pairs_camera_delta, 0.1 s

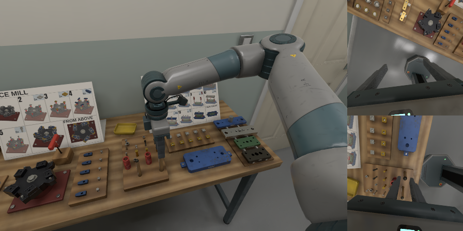R -49 129 589, 0 80 60, 26 58 -77, 32. L -502 195 230, 0 80 60, 68 -45 58, 128. Base. Camera 1420, 0 -79 -61

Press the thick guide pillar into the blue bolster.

R: position x=-2 y=+16 z=+12 | L: position x=+0 y=+0 z=+0 | base forward=+0 left=+0 turn_left=+0.0
